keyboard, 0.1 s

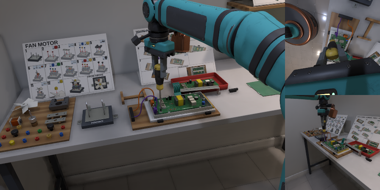R 35 352 771, -2 100 -2, -60 0 80, 31. Camera 566, -4 50 87, 100 8 0

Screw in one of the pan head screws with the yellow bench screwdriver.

> x31
